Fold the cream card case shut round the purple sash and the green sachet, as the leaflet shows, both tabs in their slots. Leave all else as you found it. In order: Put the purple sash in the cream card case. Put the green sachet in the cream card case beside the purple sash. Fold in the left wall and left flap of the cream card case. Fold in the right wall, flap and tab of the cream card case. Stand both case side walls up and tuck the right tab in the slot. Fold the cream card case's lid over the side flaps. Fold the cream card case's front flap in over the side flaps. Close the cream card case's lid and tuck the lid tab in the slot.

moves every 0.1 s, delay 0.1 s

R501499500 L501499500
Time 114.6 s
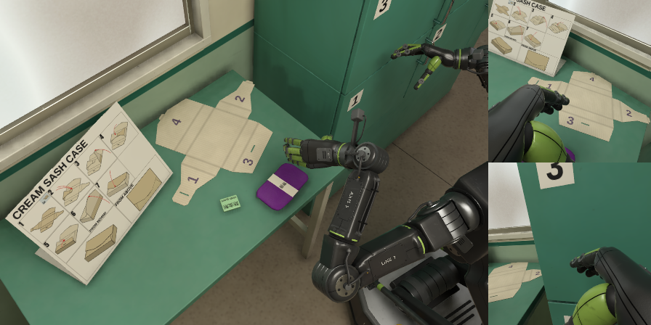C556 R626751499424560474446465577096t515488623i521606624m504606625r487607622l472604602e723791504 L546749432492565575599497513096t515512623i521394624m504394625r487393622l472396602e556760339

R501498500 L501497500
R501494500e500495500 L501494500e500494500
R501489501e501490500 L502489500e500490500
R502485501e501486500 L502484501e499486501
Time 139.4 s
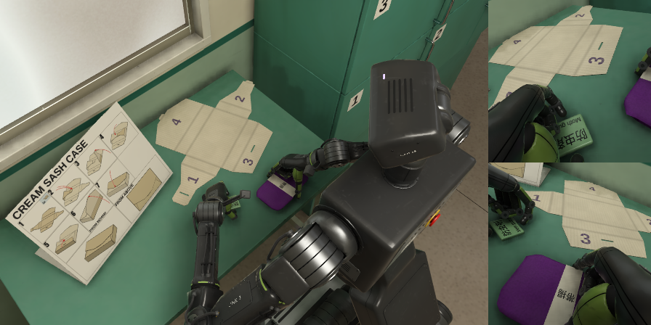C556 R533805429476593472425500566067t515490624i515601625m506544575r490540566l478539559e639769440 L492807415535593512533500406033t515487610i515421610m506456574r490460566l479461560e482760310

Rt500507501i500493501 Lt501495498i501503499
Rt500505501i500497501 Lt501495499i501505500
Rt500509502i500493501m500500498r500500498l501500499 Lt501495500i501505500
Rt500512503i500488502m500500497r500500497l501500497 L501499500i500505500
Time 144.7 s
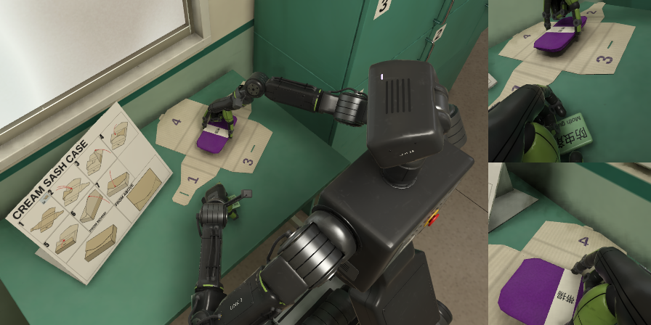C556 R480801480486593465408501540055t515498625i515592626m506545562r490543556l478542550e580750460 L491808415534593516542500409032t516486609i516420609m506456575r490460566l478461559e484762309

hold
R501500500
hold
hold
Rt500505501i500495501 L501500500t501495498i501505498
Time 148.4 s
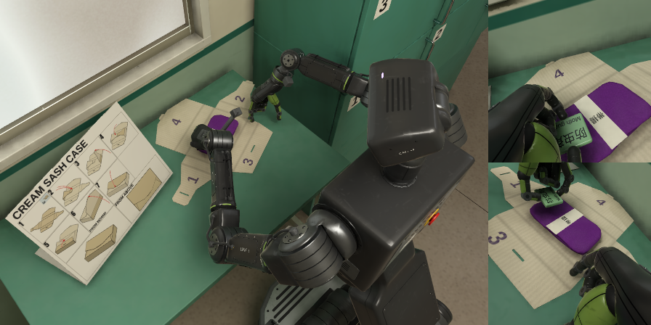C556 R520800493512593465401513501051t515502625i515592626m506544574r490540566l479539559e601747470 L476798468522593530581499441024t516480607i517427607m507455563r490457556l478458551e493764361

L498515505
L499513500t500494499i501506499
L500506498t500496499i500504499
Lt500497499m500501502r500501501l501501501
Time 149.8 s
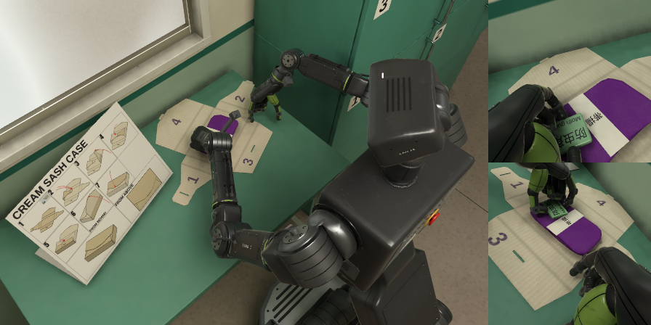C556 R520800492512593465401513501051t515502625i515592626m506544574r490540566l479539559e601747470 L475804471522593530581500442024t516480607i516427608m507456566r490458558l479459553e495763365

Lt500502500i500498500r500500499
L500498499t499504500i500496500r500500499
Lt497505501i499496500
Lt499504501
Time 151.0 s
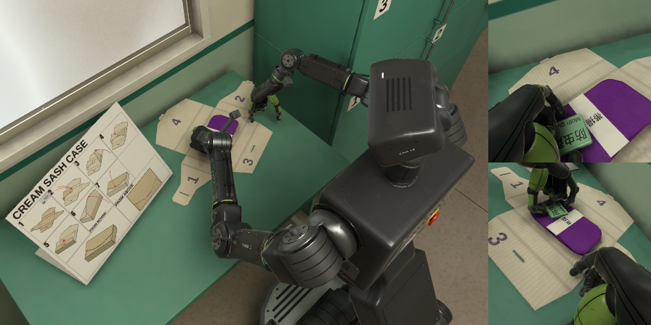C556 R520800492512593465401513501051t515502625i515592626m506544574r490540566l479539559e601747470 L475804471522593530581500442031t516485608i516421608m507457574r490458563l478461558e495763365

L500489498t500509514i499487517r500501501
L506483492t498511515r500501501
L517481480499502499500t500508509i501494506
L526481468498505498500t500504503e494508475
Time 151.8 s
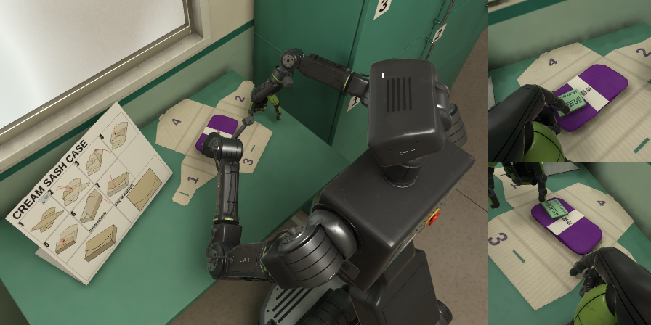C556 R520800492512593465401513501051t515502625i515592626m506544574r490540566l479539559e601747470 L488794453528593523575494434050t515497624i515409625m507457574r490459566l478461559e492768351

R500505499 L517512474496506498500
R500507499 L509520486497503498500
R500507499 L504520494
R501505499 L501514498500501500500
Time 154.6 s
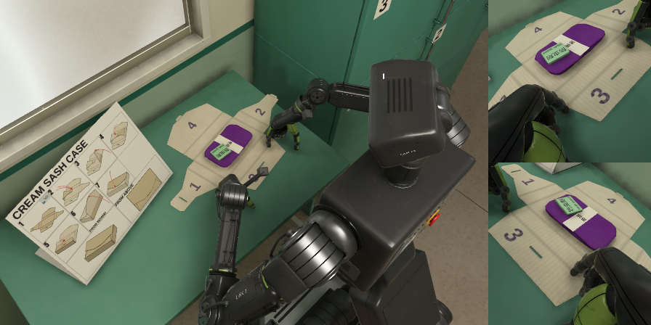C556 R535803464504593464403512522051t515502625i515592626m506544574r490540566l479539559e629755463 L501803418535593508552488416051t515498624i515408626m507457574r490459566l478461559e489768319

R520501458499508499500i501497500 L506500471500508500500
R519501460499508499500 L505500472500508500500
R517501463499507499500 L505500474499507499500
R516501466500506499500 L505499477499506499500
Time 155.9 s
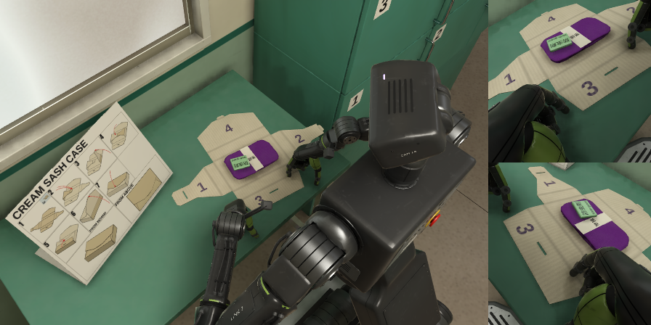C556 R548803435496593464410513541051t515502625i515591626m506544574r490540566l479539559e648758451 L506803397537593501534487407050t515498624i515408625m507457574r490459566l478461559e484757298

R498480507500502499500 L496479509500502500500
R493483520500506499500i501501500 L489483521500504500500
R488493533500509500500 L483494533500506500500
R486498539499510500500 L480499539500508500500
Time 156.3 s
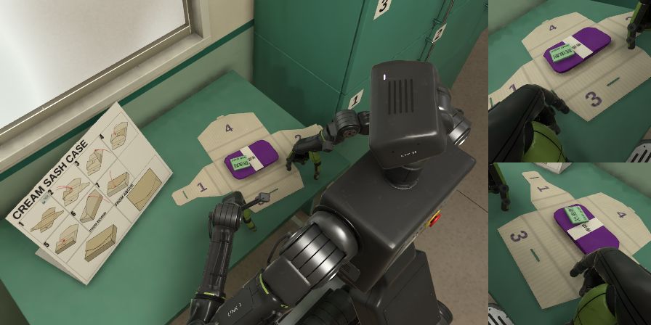C556 R547798439496593464412514545051t515502625i514591626m506544574r490540566l479539559e646757453 L503797402537593499531487406050t515498624i515408625m507457574r490459566l478461559e481757304

R487500539500510500500 L479499540500508500500
R490506531500508500500 L480499539500507501500
R493511520500506501500 L481500538501507501500
R497512509e498502499 L484505530501506501500
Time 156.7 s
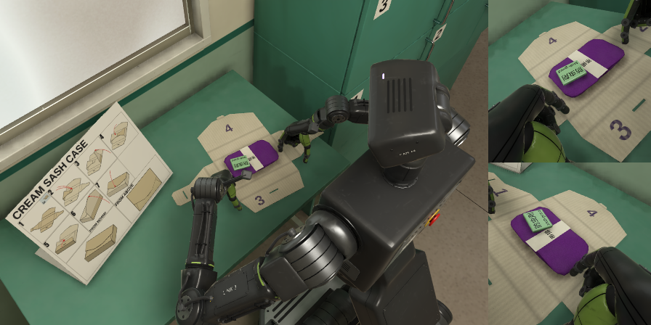C556 R541799455491593464419514557051t515502625i515592626m506544574r490540566l479539559e642757455 L494797419537593494519486403050t515498624i515408625m507457574r490459566l478461559e477759323

R500510502501501500500 L488510521501504501500
R501506500 L494512511
L499511503500500500500
L500507499
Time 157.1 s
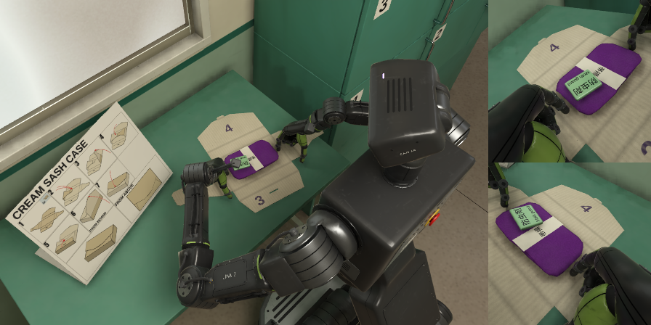C556 R540803458489593465421513559051t515502625i515591626m506544574r490540566l479539559e641758455 L489801430536593492513487402050t515498624i515408625m507457574r490459566l478461559e477759334

Ri499501500
hold
hold
R504501495500499499500 L505501492500498500500
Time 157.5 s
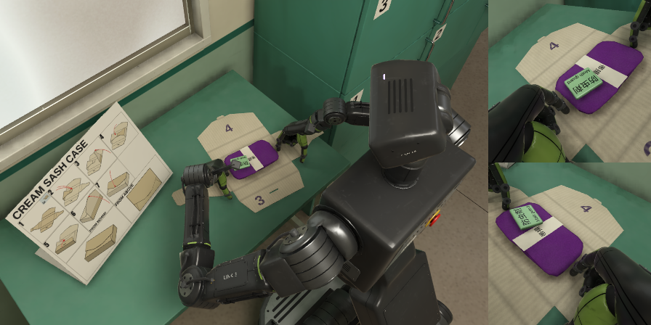C556 R540803458489593465421513559051t515502625i515592626m506544574r490540566l479539559e641758455 L489802430536593493513488402050t515498624i515409626m507457574r490459566l478461559e477759334

R507501491500497499500 L511501486499497500500
R511501488499496499500 L515501480499496500500
R513501485499495499500i500497500 L518501477499495500500
R514501484499494499500i500496500 L520501475499495499500
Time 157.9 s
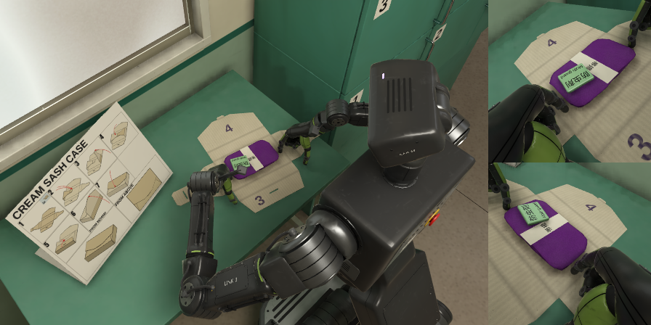C556 R543803455491593465418513556053t515502625i515595625m506544574r490540566l479539559e643757455 L493802424536593495518488402052t515498624i515406625m507457574r490459566l478461559e478760328

R514501484499494499500i500496500 L521501474499495499500i500503500
R513501484500494499500i500496500 L520501474499494500500
R513501483500494500500 L520501474499494500500i500503500
R513501484499494499500 L520501475499495499500i500503501
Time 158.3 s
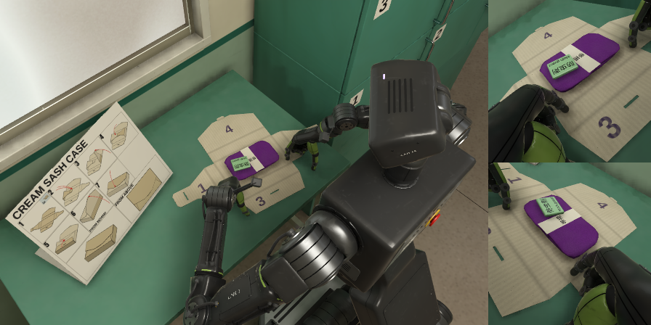C556 R548803449493593464414513549051t515502625i515592625m506544574r490540566l479539559e648754454 L501803414536593498526488404051t515498624i515407625m507457574r490459566l478461559e481762317

R512500485499494499500i500497501 L519500477499495499500
R511500487499495499500 L517500480499496500500i500504501
R509501490500496499500 L513501484499497500500
R505501493 L508501490499498499500
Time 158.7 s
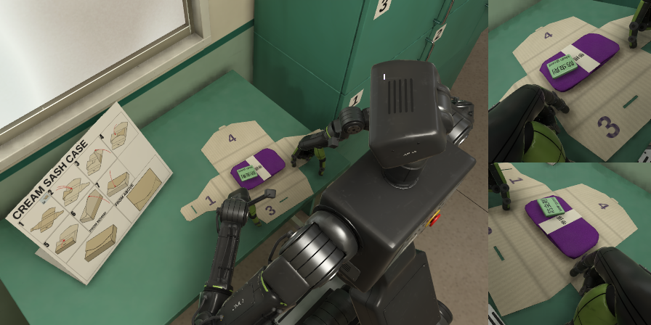C556 R553803444496593464410513542051t515502625i515591626m506544574r490540566l479539559e653751454 L509803406536593501532488406051t515498624i515408626m507457574r490459566l478461559e485762308

Ri500498500
hold
hold
R500483498t500488499i500512499 L497487498498499501500t501495497i500508492
R497467497500499499500t500486498i500516498 L491476498498498502500t501491490i500511486
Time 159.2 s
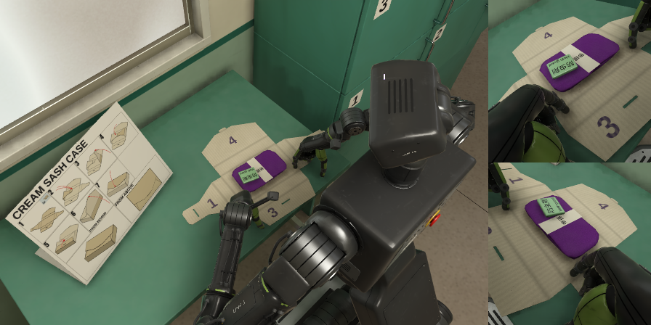C556 R554803443497593464410513541051t515502625i515591625m506544574r490540566l479539559e653751454 L510803404536593501534488407051t515498624i515408626m507457574r490459566l478461559e486762306

R485469496502492497500 L476481500499496505500t501489491i500507494
R473482493505485495500i501504499 L462494501499494509500t500486498i501509502m500500498r500500499l501500499
R465490491507481494500 L454500502499493511500t499500498i500500497m499500500r500500501l501500500
R461494489508480494500 L452501502498493511500t499500497i500500498
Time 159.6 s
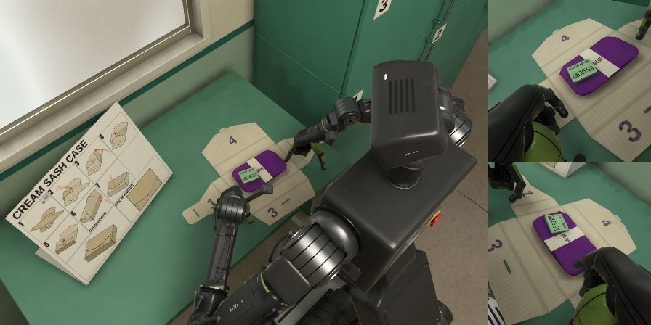C556 R548792441504594467406515531072t515488623i515606623m506544574r490540566l479539559e643753459 L500796404529596501540489409032t516486616i515420618m507457574r490459565l479461559e482759307

R460495489508479494500 L453501502498493511500t500491495i501508496m500500499r500500499l500500499
R461494489509479494500 L455501502499493511500t500501497i500498500m500500501r500501500l500500501
R462494489509480494500 L456502501499493512500t501494500i501507497m500500499r500500498l500500499
R462495488508480494500 L458503501499493511500t500509499i499493497m500500501r500500501l500500501
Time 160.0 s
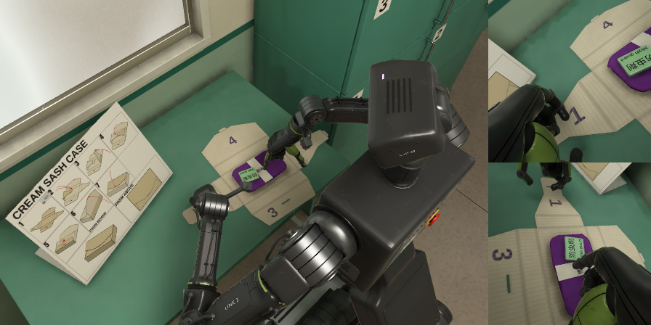C556 R531790438522596484403522502072t515488623i516606624m506544574r490540566l479539559e615757463 L478797406513599501551494414024t515480613i516426615m506457573r490460565l479461559e479757308

R462495488508479494500 L470510501499495508500t500501500i500499499
R464496489508480494500 L484515500500497505500t500493497i501505498m500500497r500500498l500499498
R470502491507484495500 L495511500t499503498i499497499m500500501r500500501l500500501
R479509493505488497500 L500503500i499495499m500500501r500500501l500500501
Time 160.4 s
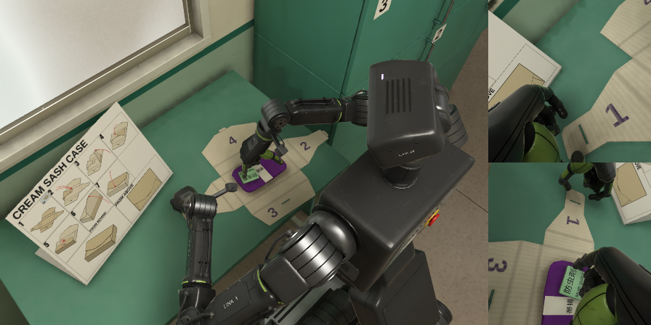C556 R514789434534594504409534476072t515488623i516606624m506544574r490540566l479539559e589753462 L463802406501600500558500419027t516483613i516424613m506457573r490460565l479461559e479757309

R490518497503493499500
R498524499
R501521500
R501514500
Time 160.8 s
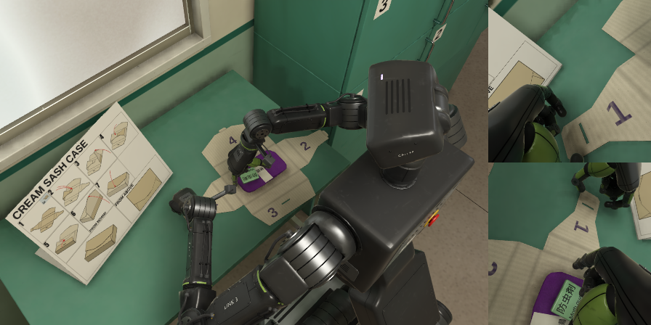C556 R508796432536592513414538467072t515488623i516606624m506544574r490540566l479539559e581753458 L463803406500600500558500419035t515487611i515419612m506457574r490460566l478461560e479757309

R501506500
hold
hold
hold
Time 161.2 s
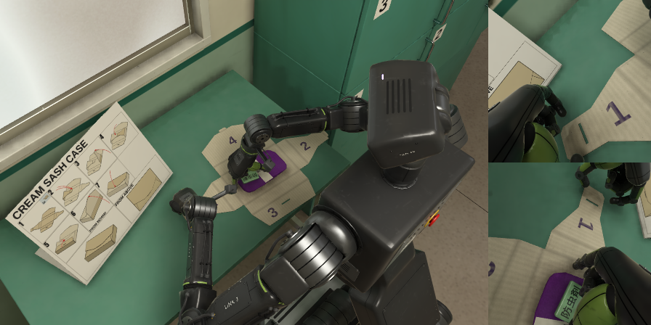C556 R508800432535593513413537467072t515488623i516605624m506544574r490540566l479539559e582754457 L463803406500600500558500419035t515488611i515419612m506457574r490460566l478461560e479757309

hold
L502498501
hold
Ri499501499
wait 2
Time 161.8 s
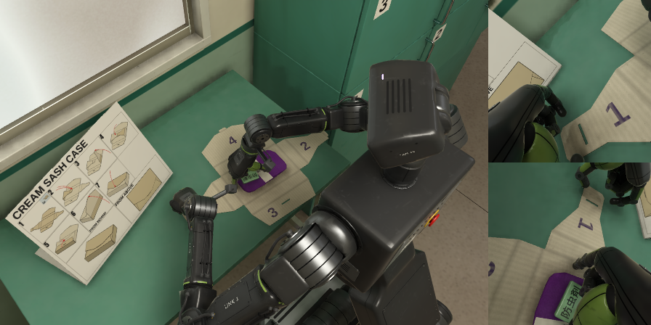C556 R508800432535593513413537467072t515488623i515605624m506544574r490540566l479539559e582754457 L463803406500600500558500419035t515488611i515419612m506457574r490460566l478461560e479757309

hold
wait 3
Ri500498500 L501506500
Ri500497501 L501513501e501502501
Ri500495502 L501514501
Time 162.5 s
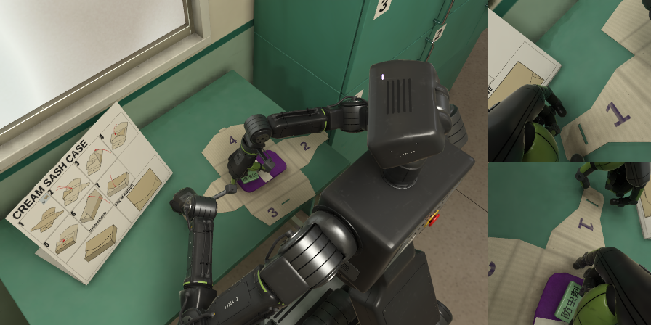C556 R508800432535593513413537467072t515488623i515605623m506544574r490540566l479539559e582754457 L463804406500600500558500419035t515488611i515419612m506457574r490460566l478461560e479758309

Ri500493502 L500510500
Ri500492502 L502505500
Ri500494501
Ri500496501 Lt501500501
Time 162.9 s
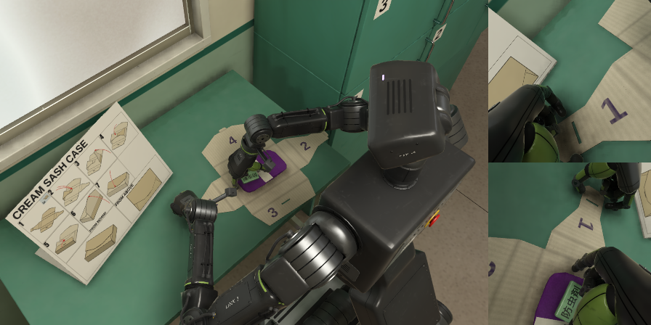C556 R508800432535593513413537467069t515488623i515599625m506544574r490540566l479539559e582754458 L463807407500600501558501419035t514488610i515419611m506457574r490460566l478461560e480758309

Ri501496501 Li500500501
R501500500i501496501
Lt502498499i501502498
Lt502495496i501505496
Ri500498501 Lt502495496
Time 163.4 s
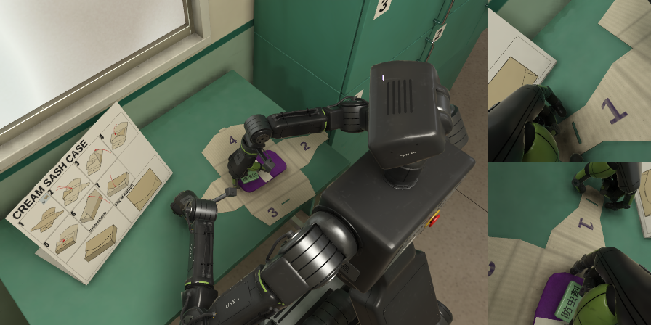C556 R508800432535593513413538467067t515488623i516594626m506544574r490540566l479539559e582754457 L463808407500600500558500419033t515487610i515420610m506457574r490460566l478461560e480758310

Lt501497498i501504498
Lt500498500i500502500
Ri500500499 Lt501494500i501506499m500500497r500500497l501500498
Ri500501499 Lt500489499i501511498
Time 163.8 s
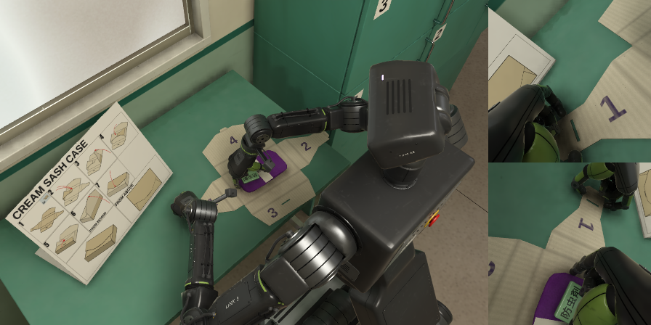C556 R508800432535593513413537467066t515488623i516593627m506544574r490540566l479539559e582754457 L463808406500600501558500419030t516484607i516422608m506457574r490460566l478461560e480759309

Ri500502499 Lt501488498i502512497m500500497r500500497l501500497
Ri500502500 Lm500500497r500500497l501500497
L501501499m500500497r500500497
Lm500500497r500500497l501500498
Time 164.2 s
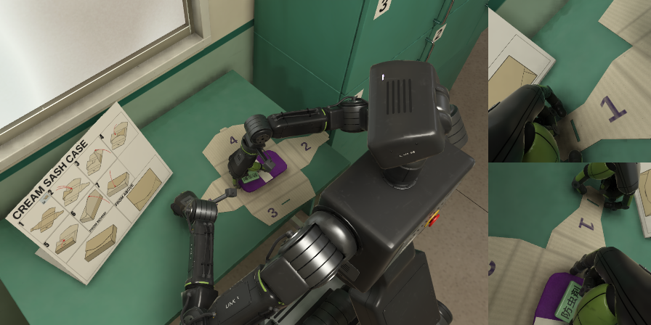C556 R508800432535593513413538467066t515488623i516594626m506544574r490540566l479539559e582754457 L463808406500600501558500419030t516484608i516422608m506456570r490460562l479461556e480759309

Lm500500497r500500497l500500498
hold
Lm500500497r500499497l500500498
R501497500i500503499
R501493500 Lm500500497l500499498
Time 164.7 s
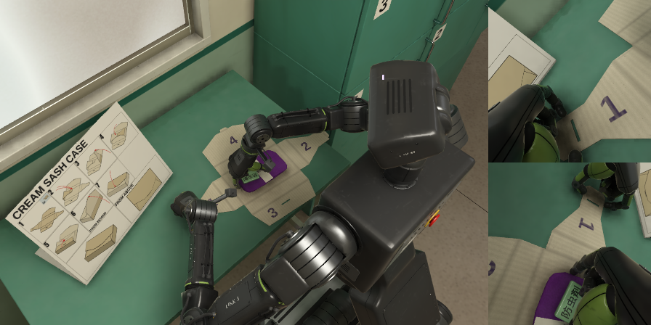C556 R508800432535593513413538467066t515488623i516594626m506544574r490540566l479539559e582754458 L463808406500600501558500419030t516484608i516422608m506456565r490460558l479461553e480758309

Ri500506499
R501497500i500508498 Lm500499498r499499499
R501500500i500508498
R501502500 Lr500499499l500499499
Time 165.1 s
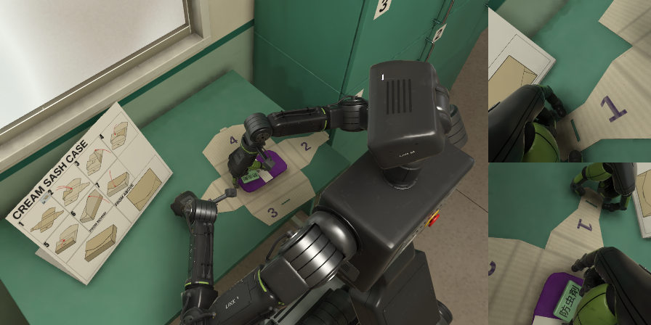C556 R508798432536593513413538467070t515488623i515602624m506544574r490540566l479539559e582754458 L463808406500600501558500419030t516484608i516422608m506456563r490459557l479460552e480758309

R501503500
R501503500
R501502500 Lr500499499l500499500
hold
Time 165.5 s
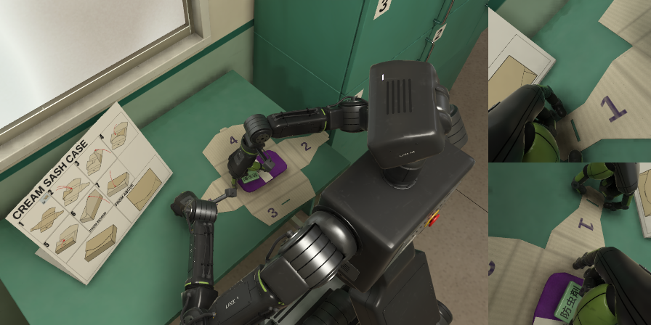C556 R508800432535593513413538467072t515488623i515605624m506544574r490540566l479539559e582754458 L463808406500600501558500419030t516484608i516422608m506455562r490458556l478459551e480758309

Ri500501500
hold
hold
L502496500498501502500
Ri500502499 L503490500497501504500
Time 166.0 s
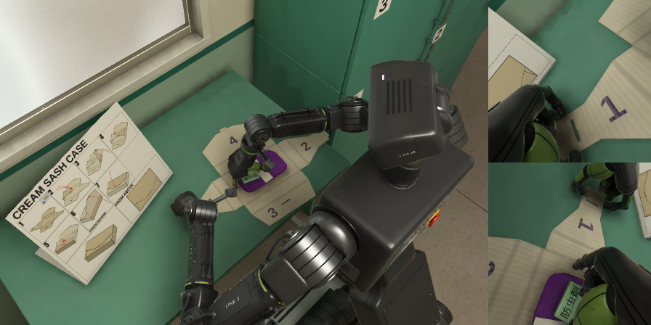C556 R508800432535593513413537467071t515488623i515605624m506544574r490540566l479539559e582754457 L463808406500600501558500419030t516484608i516422608m506455562r490457556l478458551e480758309

L504482502496501506500
L505477503495500507500
Ri500503499 L507475504495500508500
L509476505495501508500
